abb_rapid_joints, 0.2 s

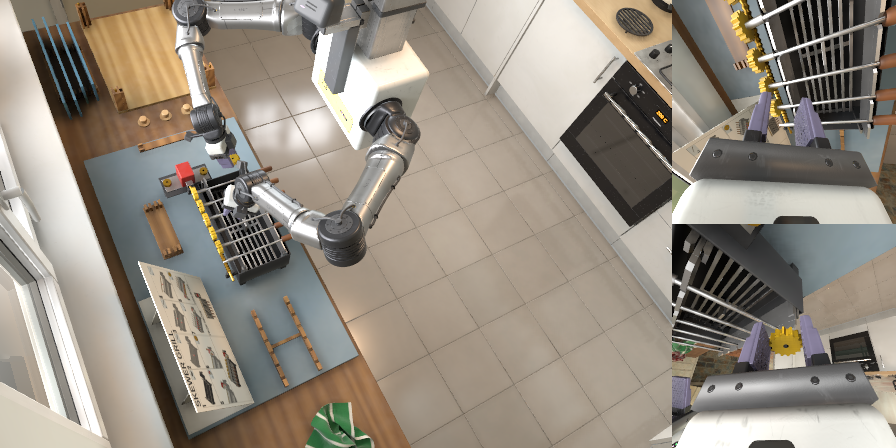R joints 81 33 -104 111 -84 62 -74, 398 -63 1014, -27 28 -92, -55 -83 -10, 39. L joints 103 41 -122 121 73 -50 -35, 467 143 1070, 22 -21 -95, -83 46 -30, 32. Torso joints 466. Base. Camera 757 857 2454, -34 -35 -87, -87 46 16
T_ROB_R: MoveAbsJ [81.1,33.5,-104.5,111.3,-84.0,62.1,-74.4], vmax, fine, tool0;
T_ROB_R: g_MoveTo 38.5;
T_ROB_L: MoveAbsJ [103.0,41.1,-122.3,120.9,73.4,-50.4,-34.9], vmax, fine, tool0;
T_ROB_L: g_MoveTo 31.5;
Set_torso [466.0];
Set_base [0.0,0.0,0.0];

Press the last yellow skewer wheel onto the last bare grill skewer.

T_ROB_R: MoveAbsJ [79.9,33.1,-100.0,109.1,-75.5,61.0,-73.1], vmax, fine, tool0;
T_ROB_R: g_MoveTo 1.4;
T_ROB_L: MoveAbsJ [103.5,42.7,-122.3,125.6,68.4,-47.0,-37.5], vmax, fine, tool0;
Set_base [0.0,-0.1,0.0];
